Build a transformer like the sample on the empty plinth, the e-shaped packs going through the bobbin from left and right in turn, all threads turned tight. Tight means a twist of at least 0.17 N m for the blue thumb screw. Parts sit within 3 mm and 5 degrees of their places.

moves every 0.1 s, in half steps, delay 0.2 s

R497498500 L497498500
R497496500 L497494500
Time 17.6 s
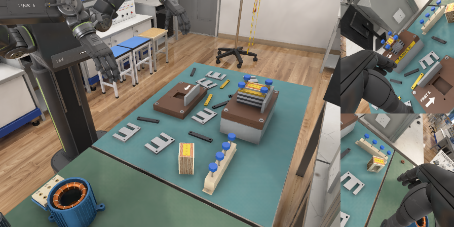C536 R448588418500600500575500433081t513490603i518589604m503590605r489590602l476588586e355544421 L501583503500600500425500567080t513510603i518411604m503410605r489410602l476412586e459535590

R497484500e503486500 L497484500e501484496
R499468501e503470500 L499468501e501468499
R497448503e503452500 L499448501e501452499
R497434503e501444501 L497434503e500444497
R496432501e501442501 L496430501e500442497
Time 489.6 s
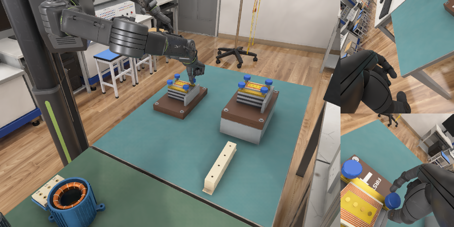C536 R520633487500600500556500583014t503521605i524557606m505538558r492534553l482534547e469560410 L488615589500600500404500528016t514480590i514441592m505464562r492466555l482467550e403555635

Rt513517497i491483494
Rt514516496i491483493
Rt515510498i492487495
Rt515511498i491487494
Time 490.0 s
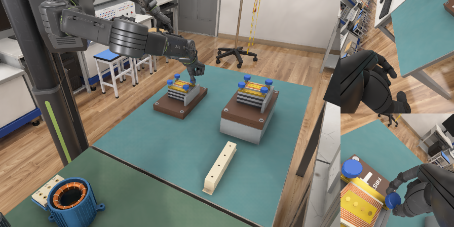C536 R520633487500600500556500583001t501529604i526549605m505538558r492534553l482534547e468560410 L488615589500600500404500528016t514480590i514441592m505464562r492466555l482467550e403555635

Rt515512496
Rt515514495
Rt515516494i494485492
Rt514517493i494484492
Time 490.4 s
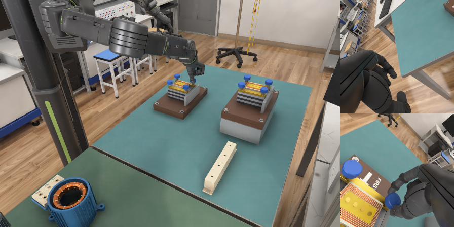C536 R520633487500600500556500583006t504526605i523551605m505538558r492534553l482534547e469560410 L488615589500600500404500528016t514480590i514441592m505464562r492466555l482467550e403555635

Rt513519493
Ri496482493
hold
Rt503498500i496503500
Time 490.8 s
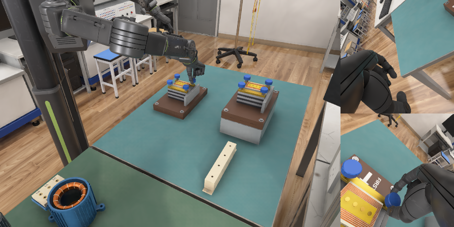C536 R520633487500600500556500583010t510523604i517554605m505538558r492534553l482534547e469560410 L488615589500600500404500528016t514480590i514441592m505464562r492466555l482467550e403555635

Rt501495500i499505500
Rt499496500i502504500
Rt494498500i507502500
Rt488502500i512498500
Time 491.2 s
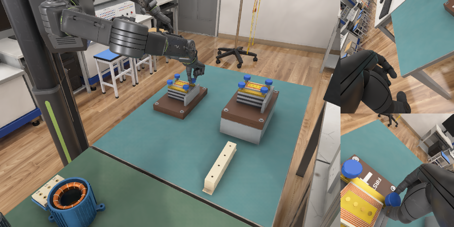C536 R520633487500600500556500583015t514520605i512558605m505538559r492534553l482534547e469560410 L488614589500600500404500528016t514480590i514441592m505464562r492466555l482467550e403555635

Rt485506500i513494500
Rt490508500i508492500
Rt500511499i501490498
Rt510516498i493485496
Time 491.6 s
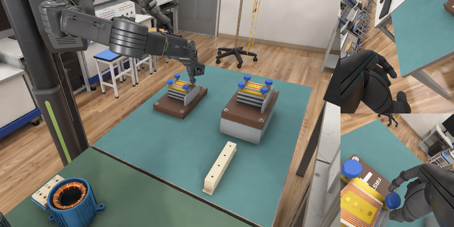C536 R520633487500600500556500583012t500522605i526555605m505538559r492534553l482534547e468560410 L488615589500600500404500528016t514480590i514441592m505464562r492466555l482467550e403555635

Rt514517496i490483493
Rt515510498i492487495
hold
Rt515513496i495486494
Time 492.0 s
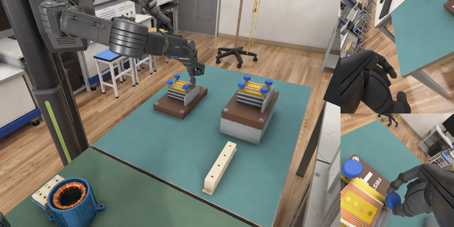C536 R520633487500600500556500583003t501529604i523550605m505538559r492534553l482534547e468560410 L488615589500600500404500528016t514480590i514441592m505464562r492466555l482467550e403555635

Rt514515495i494486493
Rt514516494i494485493
Rt513518493
Rt512519493i496483493
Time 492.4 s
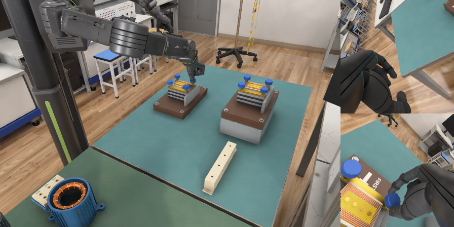C536 R520633487500600500556500583008t506525605i521552605m505538559r492534553l482534547e469560410 L488615589500600500404500528016t514480590i514441592m505464562r492466555l482467550e403555635

Ri496482493
Rt510520493
Rt503499500i497501500
Rt501496499i499504500
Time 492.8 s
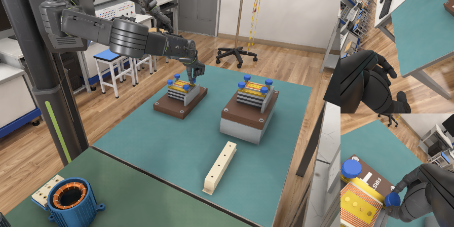C536 R520633487500600500556500583010t512523605i514554605m505538558r492534553l482534547e469560410 L488615589500600500404500528016t514480590i514441592m505464562r492466555l482467550e403555635

Rt500496499i500505499
Rt496497499i505503499
Rt489500500i510500500
Rt486505500i514495500
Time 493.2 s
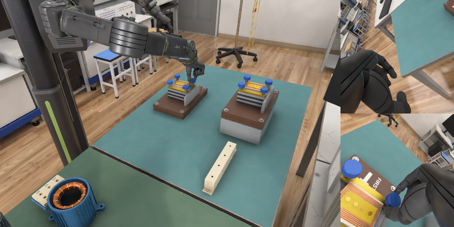C536 R520633487500600500556500583016t514520604i513558605m505538559r492534553l482534547e469560410 L488614589500600500404500528016t514480590i514441592m505464562r492466555l482467550e403555635

Rt487507500i511493500
Rt496510500i504491499
Rt506513499i495487497
Rt513517498i490483495
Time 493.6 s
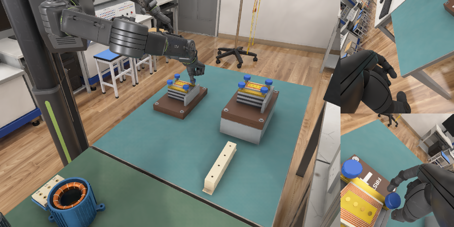C536 R520633487500600500556500583009t499524604i528554605m505538559r492534553l482534547e469560410 L488615589500600500404500528016t514480590i514441592m505464562r492466555l482467550e403555635

Rt516511498i492486495
Ri493487495
Rt515512497
Rt514514496i493486493
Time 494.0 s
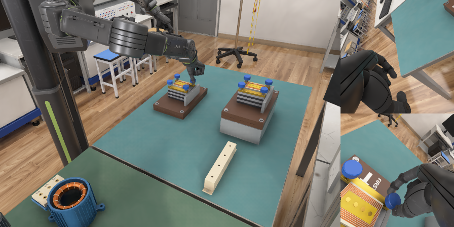C536 R520633487500600500556500583004t502527605i524550605m505538559r492534553l482534547e469560410 L488615589500600500404500528016t514480590i514441592m505464562r492466555l482467550e403555635

Rt514516495
Rt514517494
Rt513519493i495483493
hold
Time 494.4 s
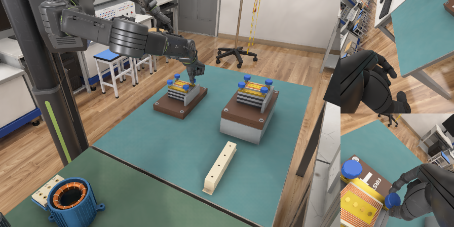C536 R520633487500600500556500583008t506524605i521552605m505538559r492534553l482534547e469560410 L488615589500600500404500528016t514480590i514441592m505464562r492466555l482467550e403555635

hold
Rt504500499i497501499
Rt502497499i498503500
Rt502496499i498505499
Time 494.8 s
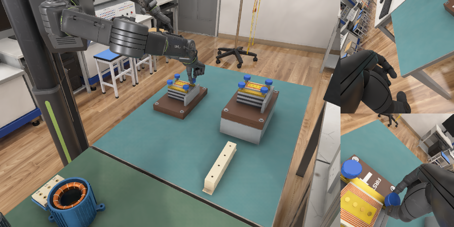C536 R520633487500600500556500583011t512523605i514554605m505538559r492534553l482534547e469560410 L488615589500600500404500528016t514480590i514441592m505464562r492466555l482467550e403555635

Rt499497500i502503500
Rt492499500i507501500
Rt487503500i513497500
Rt486507500i513493500
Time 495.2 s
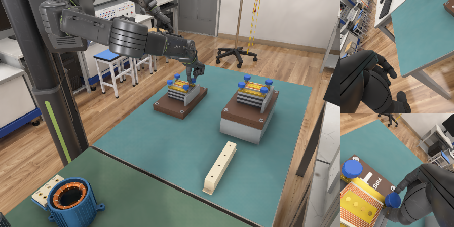C536 R520633487500600500556500583017t513519604i514559605m505538559r492534553l482534547e469560410 L488615589500600500404500528016t514480590i514441592m505464562r492466555l482467550e403555635

Rt492509500i507492500
Rt502512499i499489498
Rt511516498i492484495
Rt514517497i491483494
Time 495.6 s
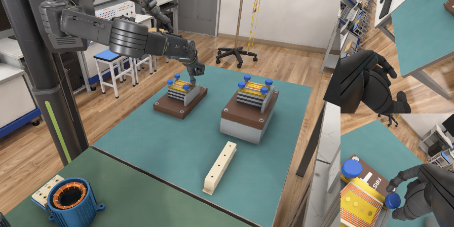C536 R520633487500600500556500583006t498526604i527552605m505538559r492534553l482534547e469560410 L488615589500600500404500528016t514480590i514441592m505464562r492466555l482467550e403555635

Rt515510498i492487495
Rt516511497i492487494
hold
Rt515514496i492486493
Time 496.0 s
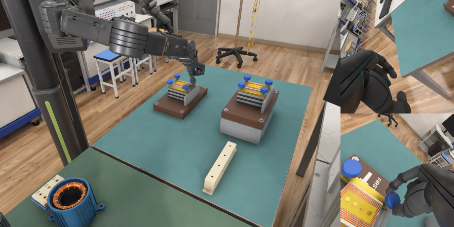C536 R520633487500600500556500583003t502528604i525549605m505538559r492534553l482534547e469560410 L488615589500600500404500528016t514480590i514441592m505464562r492466555l482467550e403555635

Rt515515495
Rt515517494
Rt514518493
Rt512519493i497482493
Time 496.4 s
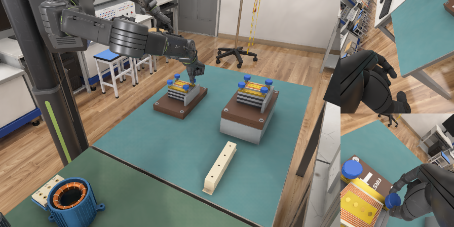C536 R520633487500600500556500583007t505525605i520552605m505538559r492534553l482534547e469560410 L488615589500600500404500528016t514480590i514441592m505464562r492466555l482467550e403555635

Rt512520493
Rt506498500i496503500
Rt504496500i499505500
Rt502496500i501505500
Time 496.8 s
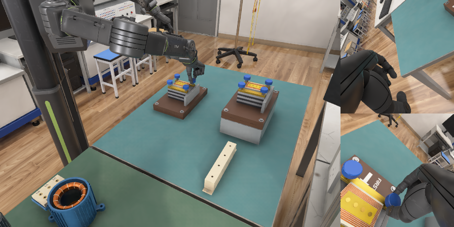C536 R520633487500600500556500583011t511523605i513554605m505538559r492534553l482534547e469560410 L488615589500600500404500528016t514480590i514441592m505464562r492466555l482467550e403555635

Rt495498500i505502500
Rt489501500i511499500
Rt486506499i514494499
Rt489508499i510493499
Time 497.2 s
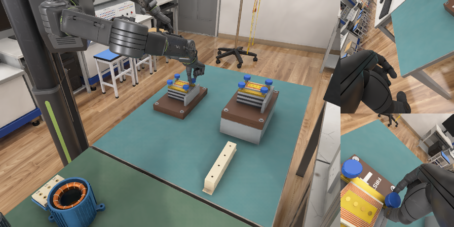C536 R520633487500600500556500583017t511519605i516559606m505538559r492534553l482534547e468560410 L488615589500600500404500528016t514480590i514441592m505464562r492466555l482467550e403555635

Rt497510500i502491499
Rt508514499i494486497
Rt514517497i491483494
Rt516511498i492487495
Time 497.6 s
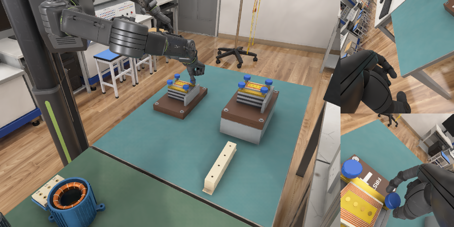C536 R520633487500600500556500583004t499528604i527550605m505538559r492534553l482534547e469560410 L488615589500600500404500528016t514480590i514441592m505464562r492466555l482467550e403555635

Ri492487495
Rt515511497i492486494
Rt515513496i493486493
Rt515514495i493485493
